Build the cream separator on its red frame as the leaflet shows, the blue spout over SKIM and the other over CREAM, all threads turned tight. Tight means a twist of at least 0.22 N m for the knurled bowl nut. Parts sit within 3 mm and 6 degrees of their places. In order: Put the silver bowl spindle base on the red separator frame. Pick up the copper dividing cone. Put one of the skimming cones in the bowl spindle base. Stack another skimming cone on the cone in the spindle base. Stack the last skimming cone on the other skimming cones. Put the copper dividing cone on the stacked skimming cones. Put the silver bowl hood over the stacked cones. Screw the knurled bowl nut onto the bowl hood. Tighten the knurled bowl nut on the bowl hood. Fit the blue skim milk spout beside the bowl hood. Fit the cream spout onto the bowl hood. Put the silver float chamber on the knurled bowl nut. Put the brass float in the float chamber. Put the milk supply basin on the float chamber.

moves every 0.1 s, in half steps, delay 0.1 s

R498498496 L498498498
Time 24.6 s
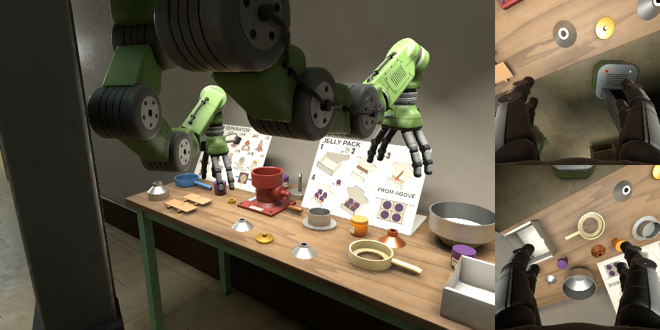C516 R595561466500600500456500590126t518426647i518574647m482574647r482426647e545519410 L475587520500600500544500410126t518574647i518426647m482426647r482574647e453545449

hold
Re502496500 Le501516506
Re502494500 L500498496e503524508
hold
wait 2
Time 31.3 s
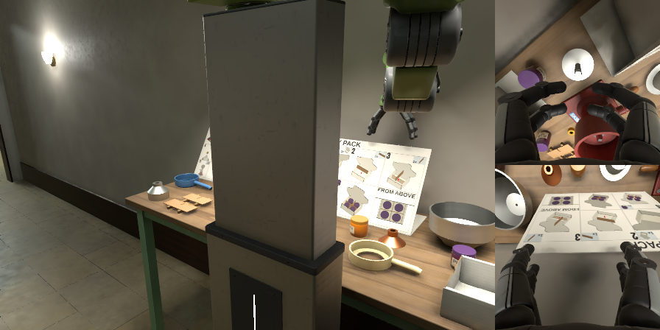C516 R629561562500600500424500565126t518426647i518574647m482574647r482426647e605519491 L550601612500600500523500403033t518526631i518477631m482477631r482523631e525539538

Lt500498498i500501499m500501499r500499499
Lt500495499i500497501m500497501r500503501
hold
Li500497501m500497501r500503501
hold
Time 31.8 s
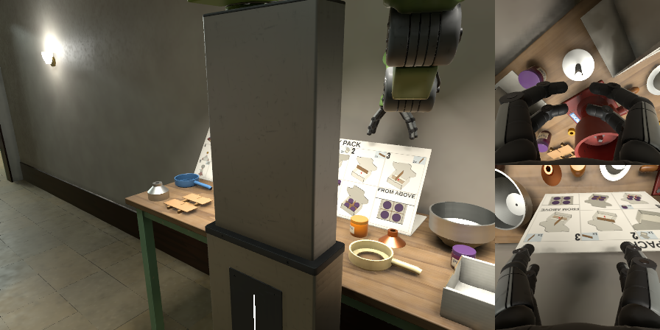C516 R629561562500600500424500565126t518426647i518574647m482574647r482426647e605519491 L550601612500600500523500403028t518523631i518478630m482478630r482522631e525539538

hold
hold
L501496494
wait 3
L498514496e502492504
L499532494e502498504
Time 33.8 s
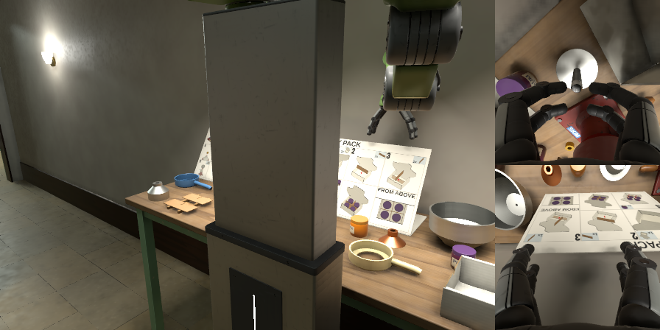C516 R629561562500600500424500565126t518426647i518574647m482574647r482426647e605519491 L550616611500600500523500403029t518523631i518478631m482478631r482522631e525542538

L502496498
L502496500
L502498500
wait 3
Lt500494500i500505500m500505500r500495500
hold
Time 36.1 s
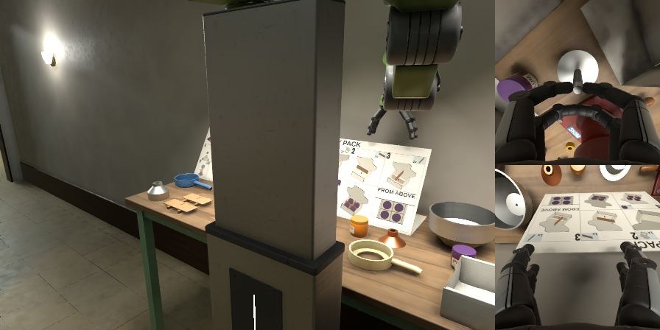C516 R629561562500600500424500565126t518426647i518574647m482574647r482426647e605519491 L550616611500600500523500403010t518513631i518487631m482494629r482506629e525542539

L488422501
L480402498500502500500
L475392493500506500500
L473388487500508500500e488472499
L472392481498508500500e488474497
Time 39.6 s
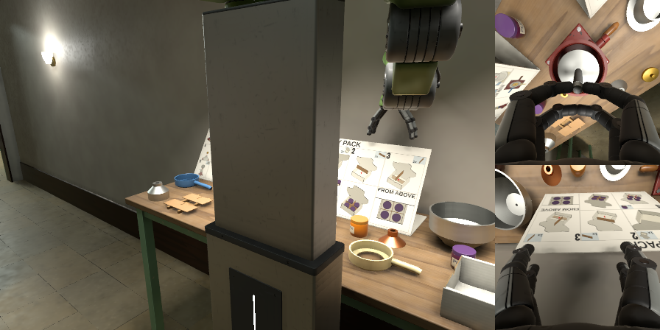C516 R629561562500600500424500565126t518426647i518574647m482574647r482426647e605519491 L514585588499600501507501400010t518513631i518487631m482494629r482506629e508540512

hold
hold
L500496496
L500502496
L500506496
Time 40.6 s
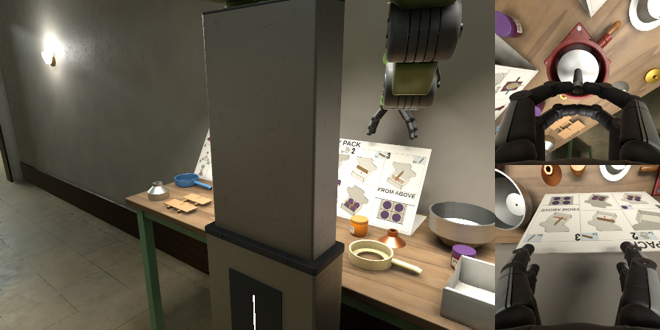C516 R629561562500600500424500565126t518426647i518574647m482574647r482426647e605519491 L514588588499600501507501400010t518513631i518487631m482494629r482506629e508541512

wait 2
L500500496t500493496i500513492m500510494r500490494
Lt500499499i500503499m500502499r500498499
Lt500501500i500499500m500499500r500501500
L500500496500500502500t500502500i500498500m500498500r500502500
R500498496 Lt500502500i500498500m500498500r500502500
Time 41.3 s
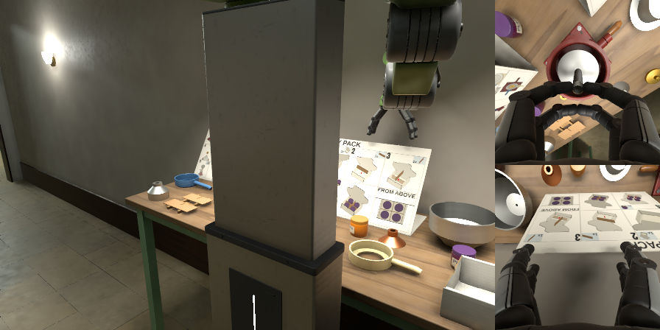C516 R629561562500600500424500565126t518426647i518574647m482574647r482426647e605519491 L514589588499600501507501400012t518514631i518486631m482493630r482507630e508542512

Lt500503500i500498500m500498500r500502500
Lt500506500i500493500m500490500r500510500
Lt500510500i500489499m500484500r500516500
Lt500510500i500489500m500484501r500516501
Lt500506500i500494500
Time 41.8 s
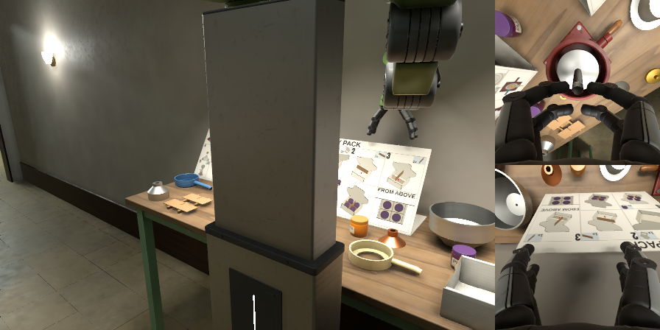C516 R629561562500600500424500565126t518426647i518574647m482574647r482426647e605519491 L514589588498600501507501400026t518522631i518479631m482484630r482516630e508542512

hold
hold
Lm500499500r500501500
Lm500499500r500501500
L500488498
L500468496
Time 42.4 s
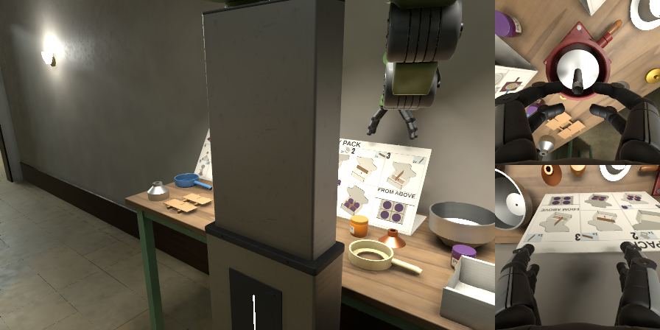C516 R629561562500600500424500565126t518426647i518574647m482574647r482426647e605519491 L514589588498600501507501400038t518528631i518473631m482473631r482527631e508542512

L511450491
L537440476500502500500
L562444460
L584462448500504500500e519482476
L594484444498506498500e519500476
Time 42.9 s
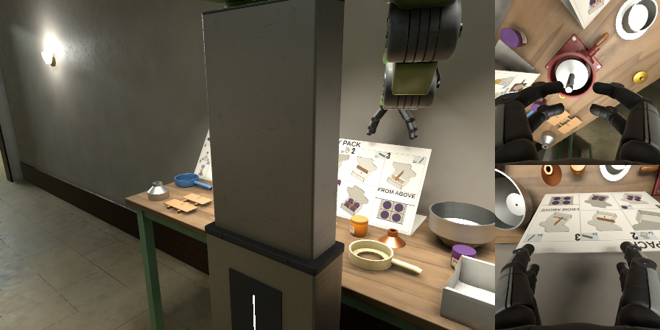C516 R629561562500600500424500565126t518426647i518574647m482574647r482426647e605519491 L521577585498600502506502400038t518528631i518473631m482473631r482527631e510535510

L597500440498508498500e519506476
L595514438498508500500e517506474
L591526435498508500500e513510473
Re500492500 L585536433498508498500e509520473
L580540430498508498500
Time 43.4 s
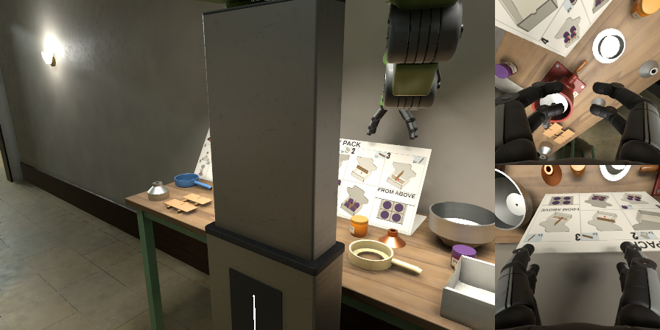C516 R629561562500600500424500565126t518426647i518574647m482574647r482426647e605519492 L548579568498600501499501400038t518528631i518473631m482473631r482527631e514537502

L576542426498510498500
L574546423498510498500
L572544423500510498500
L570544423500508498500
L572544423498508498500
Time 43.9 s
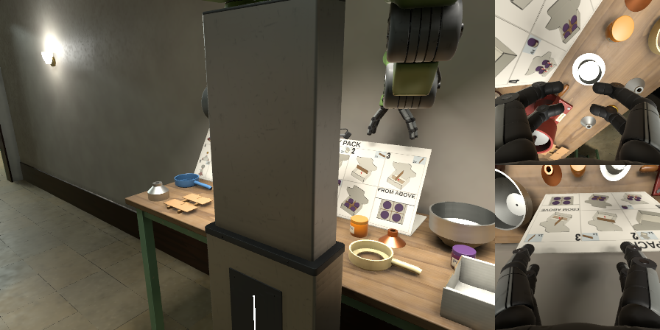C516 R629561562500600500424500565126t518426647i518574647m482574647r482426647e605518491 L568591549498600501490501400038t518528631i518473631m482473631r482527631e515541495

L572542423498508498500
L570544423498510498500
L570544425500508498500
L572544425500506498500
L572542423498506498500
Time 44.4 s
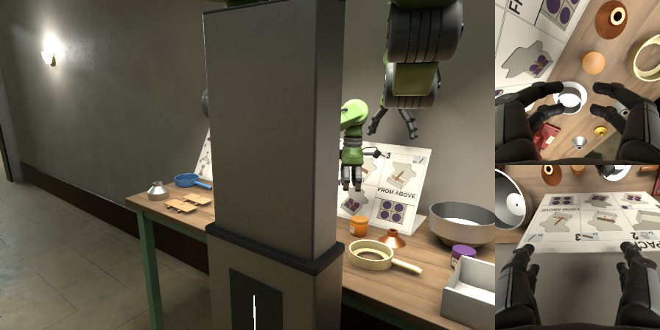C516 R629561562500600500424500565126t518426647i518574647m482574647r482426647e605518491 L587603530499600501483501401038t518528631i518473631m482473631r482527631e519545492

L570544423498506498500
L568544427498506498500
L563542432
L550534445
L534526461
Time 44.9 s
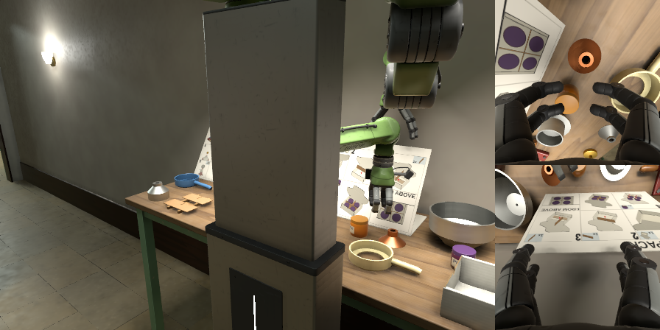C516 R629561562500600500424500565126t518426647i518574647m482574647r482426647e605518491 L605614511499600500479500402038t518528631i518473631m482473631r482527631e530547491

L521516476
L509506487
L503500494500500498500e502508500
hold
hold
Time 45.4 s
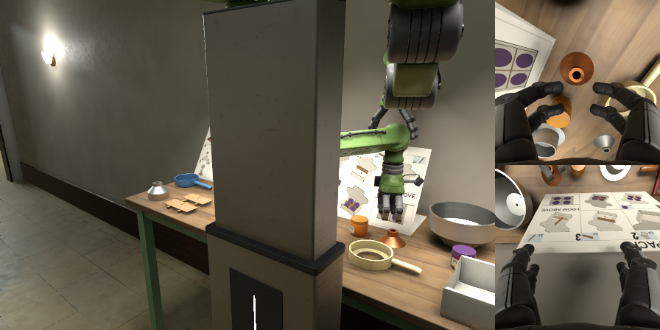C516 R629561562500600500424500565126t518426647i518574647m482574647r482426647e605518491 L609617507500600500479500402038t518528631i518473631m482473631r482527631e534548491

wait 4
L498500500
hold
L498500500
hold
hold
L498516500
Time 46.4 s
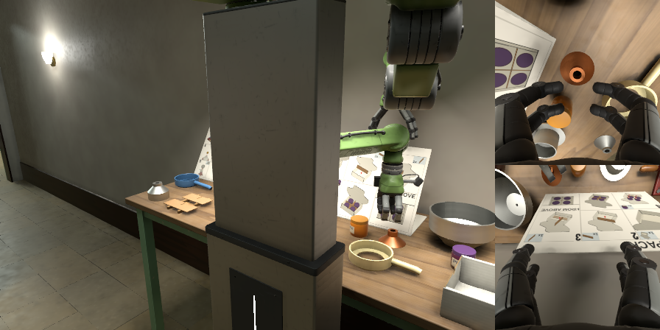C516 R629561562500600500424500565126t518426647i518574647m482574647r482426647e605519491 L609618507500600500479500402038t518528631i518473631m482473631r482527631e533548491

L500532500
L500548500
L500554500
L498546500
L498532500
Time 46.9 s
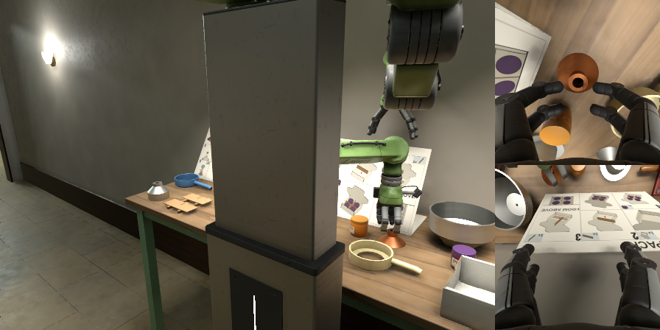C516 R629561562500600500424500565126t518426647i518574647m482574647r482426647e605519491 L609628507499600500479500402038t518528631i518473631m482473631r482527631e535550491

L498520498
L498512498
hold
hold
hold
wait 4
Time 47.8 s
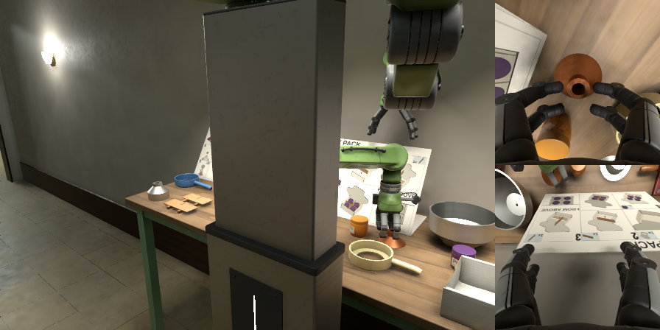C516 R629561562500600500424500565126t518426647i518574647m482574647r482426647e605519491 L609632507500600500479500402038t518528631i518473631m482473631r482527631e535552491

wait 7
Rt500505500i500495500m500495500r500505500 Lt500494500i500505500m500505500r500495500
Rt500511500i500489500m500489500r500511500
Rt500511500i500489500m500489500r500511500 Li500505500m500505500r500495500
Rt500509499i500489499m500489499r500511499 Lt500498500i500505500m500505500r500495500
Rt500506500i500489500m500489500r500511500 Lt500498500i500505500m500505500r500495500
Rt500505500i500489500m500489500r500511500 Lt500503500i500500499m500505500r500495500
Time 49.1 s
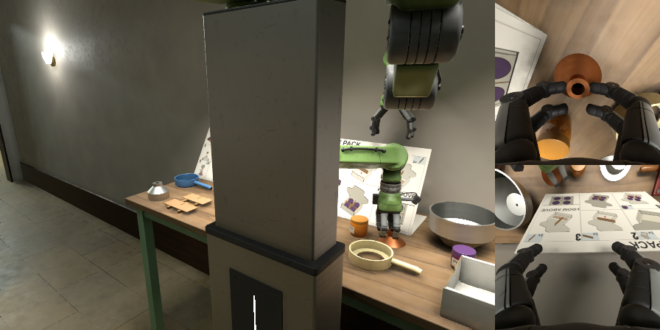C516 R629561562500600500424500565102t518440647i518558647m482558647r482442647e605519491 L609632507500600500479500402027t518522631i518479631m482480631r482520631e535552491

Rt500506500i500488500m500488500r500512500 Lt500503499m500505500r500495500
Rt500507500i500489497m500489497r500511497 Lm500505500r500495500
Rt500508500i500489492m500489492r500511492 Lm500505500r500495500
Rt500508500i500487486m500487486r500513486 Lm500505500r500495500
Rt500509497i500488487m500488487r500512487 Lm500505500r500495500
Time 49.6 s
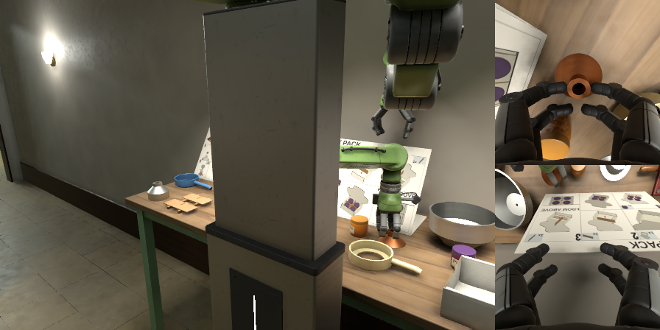C516 R629561562500600500424500565073t518451647i518539641m482539641r482461641e605519491 L609632507500600500479500402030t518525630i518479630m482487631r482513631e535552491

Rt500509493i500491492m500491492r500509492 Lm500505500r500495500
Rt500509490i500497497m500497497r500503497 Lm500505500r500495500
Rt500512487i500498499m500498499r500502499 Lm500505500r500495500
Rt500510492 Lt500493499i500504499m500503498r500497498
Rt500503502i500494498m500494498r500506498 Lt500493500i500502500m500503499r500497499
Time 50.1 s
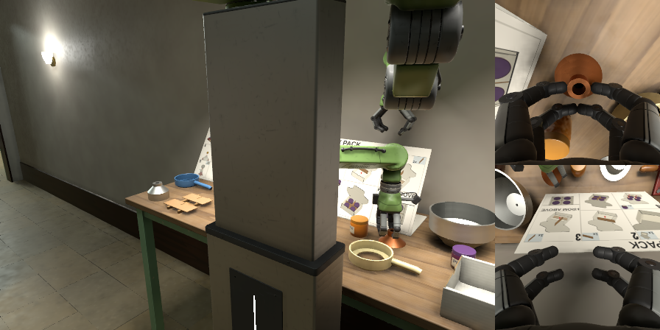C516 R629561562500600500424500565045t518468634i518529631m482529631r482471631e605519491 L609632507500600500479500402030t518524630i518479630m482493631r482507631e535552491

Rt500494505i500499500m500499500r500501500
Rt500499498 Lt500496499i500504499m500505498r500495498
Rt500503494 Lt500494497i500509496m500508495r500491495
Rt500505495 Lt500492496i500513494m500511493r500489493
Rt500499499
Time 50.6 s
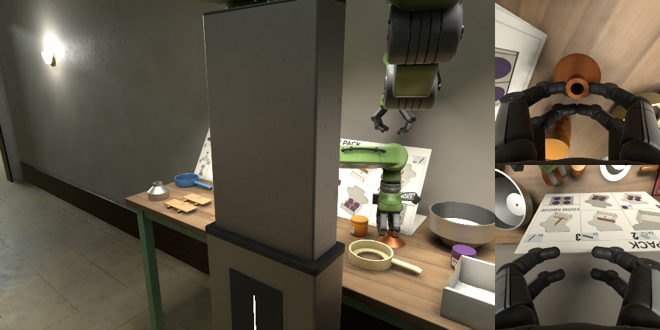C516 R629561562500600500424500565041t518470632i518527630m482527630r482473630e605519491 L609632507500600500479500402024t518519630i518479630m482494631r482505631e535552491

Rt500502499 Lt500492497i500513495m500512493r500488493
hold
Li500512495
R501498486t500501500 L498492498
R510498467 L498476498
R518498440500504500500e506516458 L500456502500498500500e500496500
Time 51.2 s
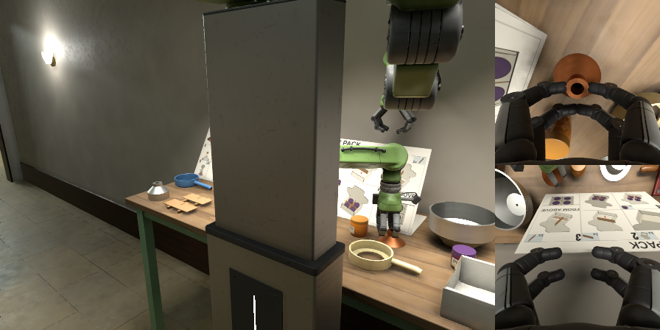C516 R629561562500600500424500565039t518472630i518527630m482527630r482473630e605519491 L609632507500600500479500402024t518519631i518479630m482494631r482505631e535552491

R527496416500508500500 L501436508500494500500
R532500401500510500500 L492424519500488500500
R537508395498514500500 L476422536500482500500
R541512396498518500500 L461432548500480500500
R543520400498520502500 L448450555500480500500
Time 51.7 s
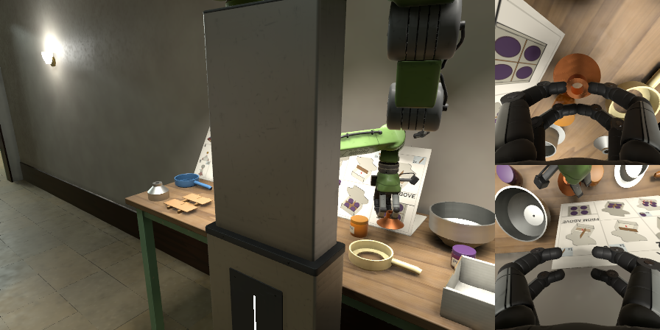C516 R637562541500600501429500571039t518472630i518527630m482527630r482473630e606526475 L607616512500600500487500401024t518519631i518479630m482494631r482505631e532549492

R546530404498520502500 L448468553500484502500
R554538411498522500500 L457478542502490502500
R559544416498522500500 L471486527
R561548420498524500500 L482492514
R562548422498524500500 L491496505
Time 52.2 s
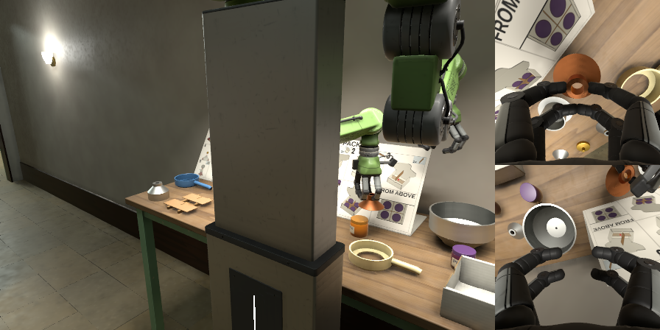C516 R651570517500600500444500583039t518472630i518527630m482527630r482473630e608534458 L596608523500600500499500400024t518519631i518479630m482494631r482505631e524547493

R562548424500524500500
R562548424500524500500
R562548424500524498500
R562548426498522498500
R562550426498522498500
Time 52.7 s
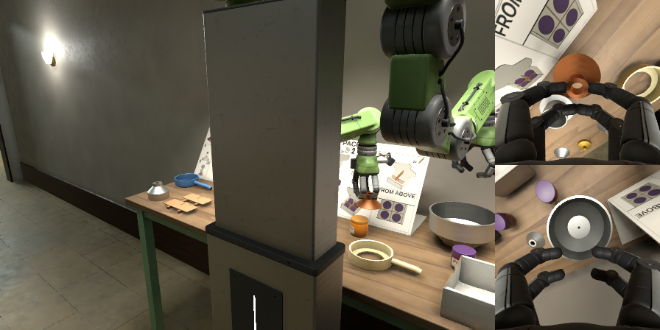C516 R668583497499600500463499593039t518472630i518527630m482527630r482473630e612543448 L595607524500600500498500400024t518519631i518479630m482494631r482505631e524547493

R562550426500522498500
R562552426500520498500
R560554428500518498500 L498498500
R558558430500516498500
R551564435500514498500
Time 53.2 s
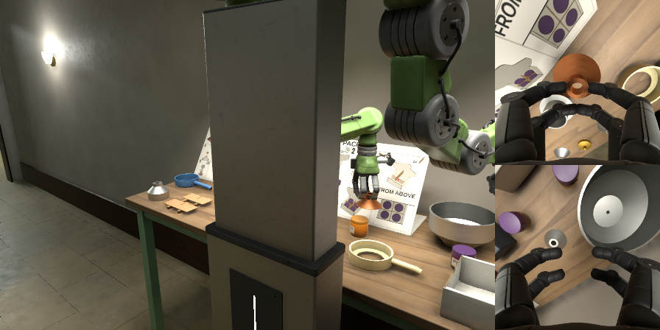C516 R685597478499600500481500598039t518472630i518527630m482527630r482473630e618548441 L595607524500600500498500400024t518519631i518479630m482494631r482505631e524547493

R542572440498510498500
R531570451498506498500
R522558464
R512538477
R505522488
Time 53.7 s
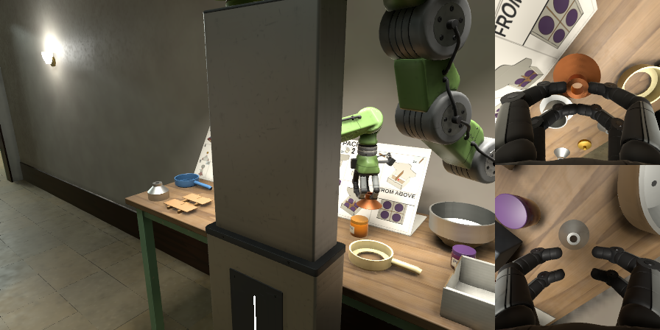C516 R696615463499600500489500599039t518472630i518527630m482527630r482473630e624551436 L595607524500600500498500400024t518519631i518479630m482494631r482505631e524547493

R500508496
hold
R498498500
hold
hold
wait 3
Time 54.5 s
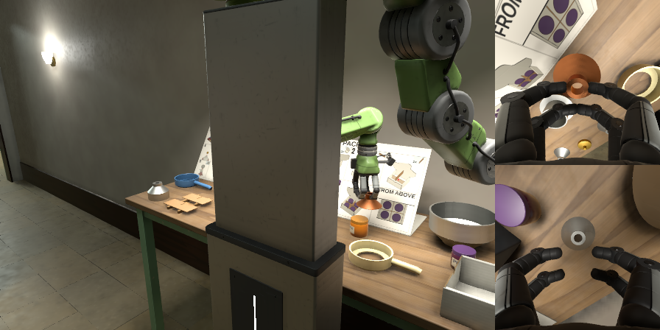C516 R697619462500600500489500599039t518472630i518527630m482527630r482473630e624551436 L595607524500600500498500400024t518519631i518479630m482494631r482505631e524547493

R494496501
L496498502
R496496500 Lt500491495i500512495
hold
hold
R498514500
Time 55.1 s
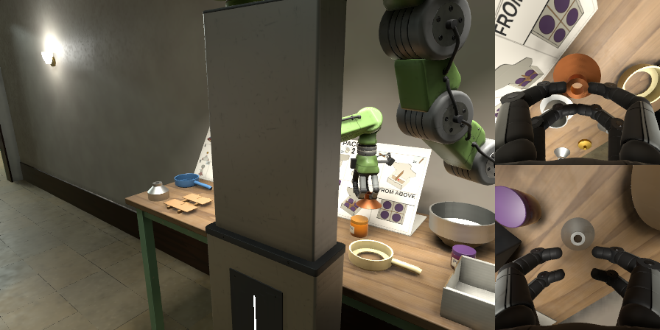C516 R697618462500600500489500599039t518472630i518527630m482527630r482473630e624551436 L595607524500600500498500400024t518519631i518479631m482494631r482505631e524547493

R498534502
R498550502
R498556502
R498548500
R496534500
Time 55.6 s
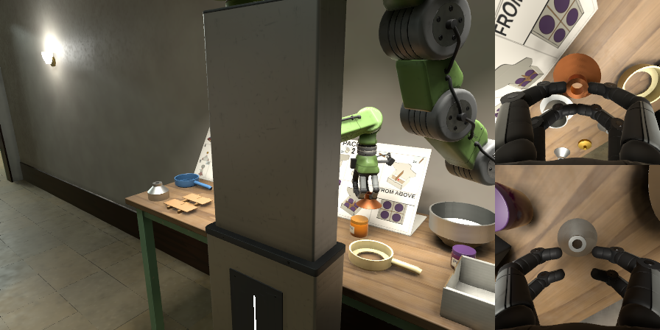C516 R697628462499600500489500599039t518472630i518527630m482527630r482473630e626552436 L595607524500600500498500400024t519519631i518479631m482494631r482505631e524547493

R496518500
R496508500
R498502500
hold
hold
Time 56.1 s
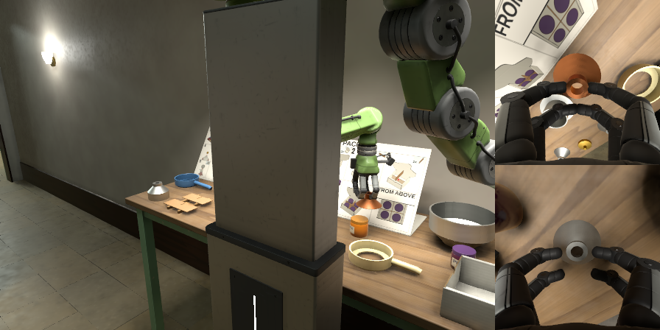C516 R697633462500600500489500599039t518472630i518527630m482527630r482473630e626552437 L595607524500600500498500400024t519519631i518479631m482494631r482505631e524547493

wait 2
Rt500505500i500495500m500495500r500505500
hold
Ri500495500m500495500r500505500
Rt500502500i500495500m500495500r500505500
Rt500502500i500495500m500495500r500505500
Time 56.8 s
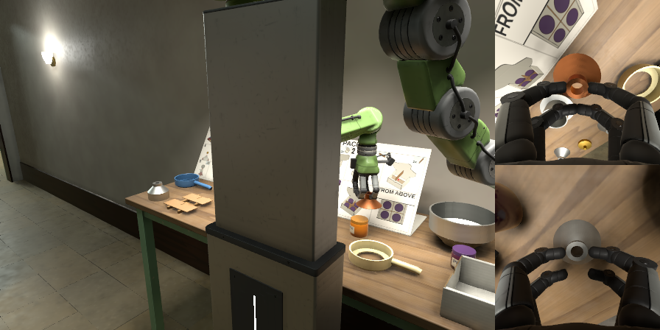C516 R697634462500600500489500599029t518477630i518522630m482522630r482478630e626552437 L595607524500600500498500400024t519519631i518479631m482494631r482505631e524547493

Rt500502500i500495500m500495500r500505500
Rt500501500i500501500m500495500r500505500
Rt500498500i500501500m500495500r500505500
Rm500495500r500505500
Rm500495500r500505500
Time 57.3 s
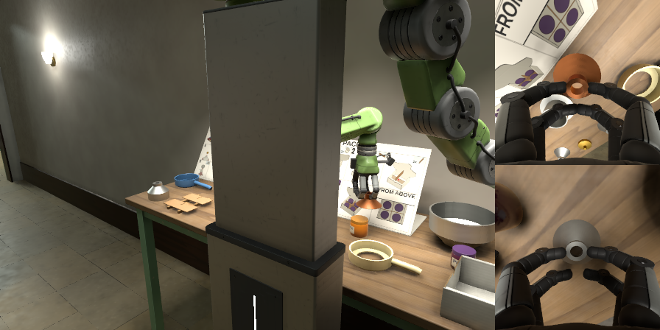C516 R697633462500600500489500599027t518477631i518521631m482515631r482485631e626552437 L595607524500600500498500400024t519519631i518479631m482494631r482505631e524547493

Rm500495500r500505500
Rm500495500r500505500
Rm500495500r500505500
Rm500495500r500505500
Rt500505499i500497499m500498499r500502499
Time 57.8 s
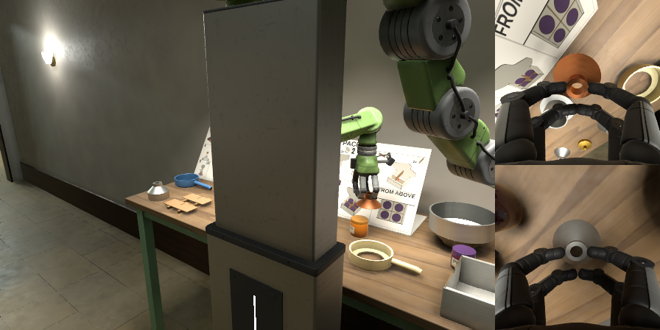C516 R697634462500600500489500599028t518476631i518521631m482508631r482492631e626552437 L595607524500600500498500400024t519519631i518479631m482494631r482505631e524547493

Rt500509498i500493497m500495497r500505497
Rt500511497i500489495m500491494r500509494
Rt500507498i500491496m500493496r500507496
Rt500504499i500493498m500496498r500504498
hold
Rt500504498
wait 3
R496482500 L491488513500498500500
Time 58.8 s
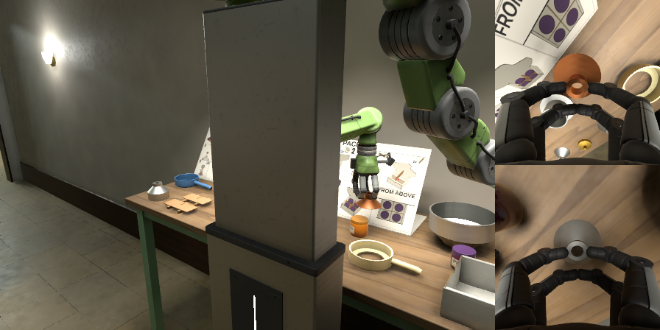C516 R697633462500600500489500599023t518481631i518520631m482506630r482494630e626552437 L595607524500600500498500400024t519519631i518479631m482494631r482505631e524547493

R496462502 L481474530500496500500
R491436507500498498500 L471458551500490500500
R482416514500494500500t500505497i500492496m500495497r500505497 L463448567500484500500
R471402523500486500500t500507497i500489495m500492496r500508496 L458442574500476500500
R464400532500480500500 L458440576500472500500
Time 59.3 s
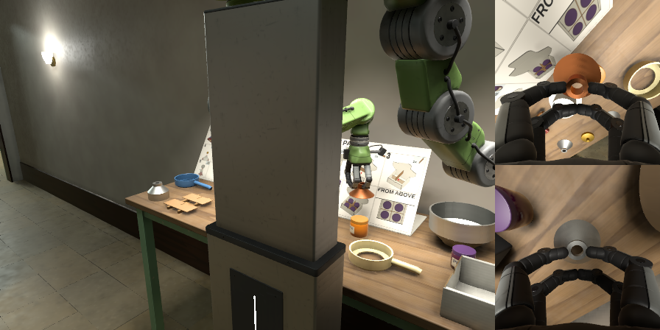C516 R695622464500600500487500599023t518481631i518519631m482506630r482494630e623552436 L590600534500600500505500400024t519519631i518479631m482494631r482505631e523544495

R453410541500476502500t500509496i500488494m500491495r500509495 L458438576500470500500
R446420551500474502500 L458438576500468500500
R437438562500474502500i500486494m500490494r500510494 L458440578502468500500
R430454571500476502500 L460440578502468500500
R428470575500478502500 L458438576500470500500
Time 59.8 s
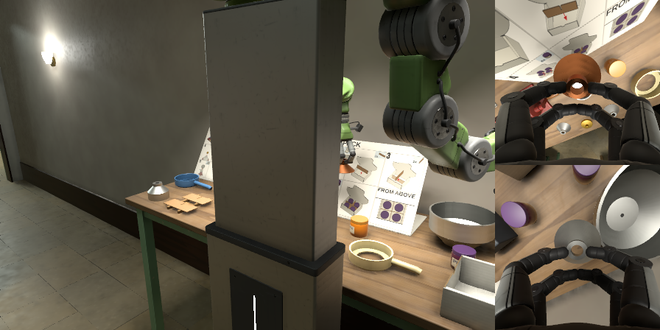C516 R685601473501600500469500595022t518481631i518519631m482506630r482494630e615550439 L580586552500600499530499405024t519519631i518479631m482494631r482505631e524536502

R430480573500482502500 L458438576500472500500e511468545
R439486562500488502500e482500520 L460440574502476500500
R455490546 L463444568502482502500
R473494527 L468454555502490502500
R485496512 L478464540502496500500
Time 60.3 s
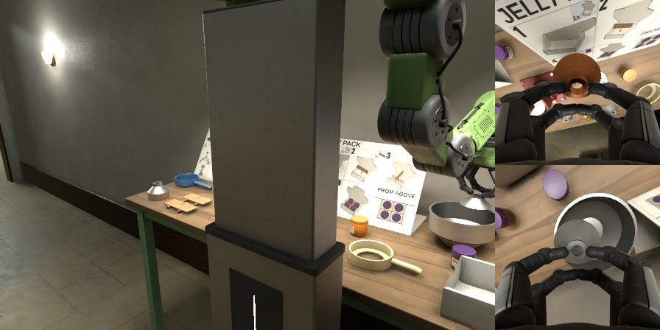C516 R667595492501600500455501589022t518481632i518519632m482506630r482494630e609550444 L568569574500600499554499416024t519519631i518479631m482494631r482505631e526526513

L486478523
L491488509
R498498498 L496494502
hold
hold
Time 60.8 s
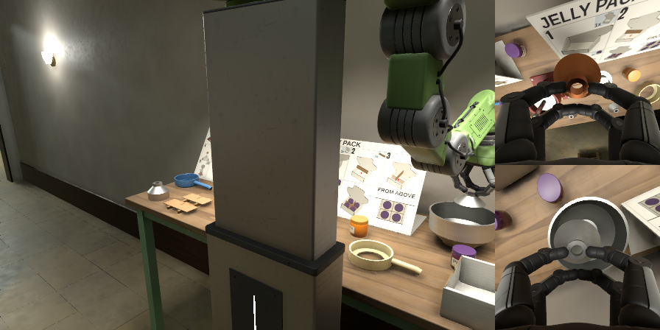C516 R665595494500600500455500589022t518481632i518519632m482506630r482494630e609549445 L565564581500600500555500417024t519519631i518479631m482494631r482505631e526523517

hold
hold
hold
R500500496 L500498496
hold
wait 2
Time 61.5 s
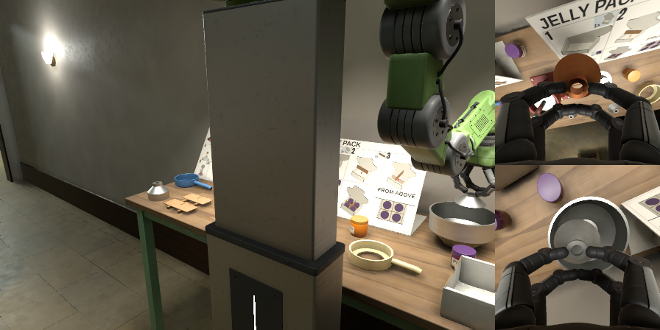C516 R666595494500600500455500589022t518481632i518519632m482506630r482494630e609549445 L565564580500600500555500417024t519519631i518479631m482494631r482505631e526523517

B499502500
B497507498
B495515496
B492523495
B489530494
B486537492
